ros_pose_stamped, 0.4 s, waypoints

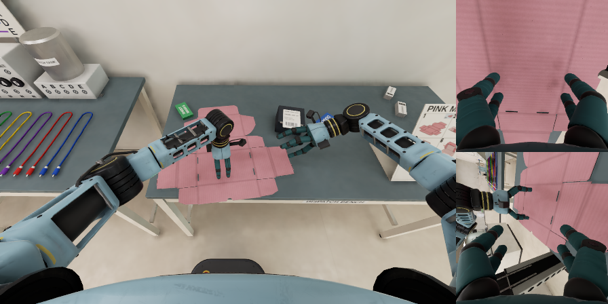R 505 -206 952, -9 84 -53, 21 -50 -84, 87, tips 19 -52 131, 19 51 131, -19 51 131, -19 -51 131. L 504 26 845, 0 0 -100, -99 -16 0, 99, tips 19 58 131, 19 -58 131, -19 -58 131, -19 58 131. Base. Head 0 55. Camera 126 -2 1462, 57 0 -82, 0 -100 0
right_pose: {position: {x: 0.5050, y: -0.2056, z: 0.9519}, orientation: {x: -0.867, y: -0.115, z: -0.011, w: 0.484}}
right_gripper: {position: 0.0873}
right_thumb: {thumb_x: 0.0186, thumb_y: -0.0521, thumb_z: 0.1314}
right_index: {index_x: 0.0186, index_y: 0.0514, index_z: 0.1313}
right_middle: {middle_x: -0.0186, middle_y: 0.0514, middle_z: 0.1313}
right_ring: {ring_x: -0.0186, ring_y: -0.0515, ring_z: 0.1313}
left_pose: {position: {x: 0.5037, y: 0.0260, z: 0.8454}, orientation: {x: -0.763, y: 0.647, z: 0.001, w: 0.001}}
left_gripper: {position: 0.0992}
left_thumb: {thumb_x: 0.0185, thumb_y: 0.0578, thumb_z: 0.1307}
left_index: {index_x: 0.0186, index_y: -0.0576, index_z: 0.1311}
left_middle: {middle_x: -0.0186, middle_y: -0.0576, middle_z: 0.1311}
left_ring: {ring_x: -0.0186, ring_y: 0.0580, ring_z: 0.1311}
base: {forward: 0.0000, left: 0.0000, turn_left: 0.000}
head: {pan: 0.001, tilt: 0.960}

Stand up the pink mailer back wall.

right_pose: {position: {x: 0.5175, y: -0.1978, z: 0.9358}, orientation: {x: -0.867, y: -0.115, z: -0.011, w: 0.484}}
right_gripper: {position: 0.0879}
right_thumb: {thumb_x: 0.0186, thumb_y: -0.0524, thumb_z: 0.1314}
right_index: {index_x: 0.0186, index_y: 0.0517, index_z: 0.1310}
right_middle: {middle_x: -0.0186, middle_y: 0.0517, middle_z: 0.1310}
right_ring: {ring_x: -0.0186, ring_y: -0.0518, ring_z: 0.1310}
left_pose: {position: {x: 0.5032, y: 0.0256, z: 0.8106}, orientation: {x: -0.762, y: 0.647, z: 0.001, w: 0.001}}
left_gripper: {position: 0.0994}
left_index: {index_x: 0.0186, index_y: -0.0578, index_z: 0.1310}
left_middle: {middle_x: -0.0186, middle_y: -0.0578, middle_z: 0.1310}
left_ring: {ring_x: -0.0186, ring_y: 0.0577, ring_z: 0.1310}
base: {forward: 0.0000, left: -0.0002, turn_left: 0.000}
head: {pan: 0.003, tilt: 0.959}
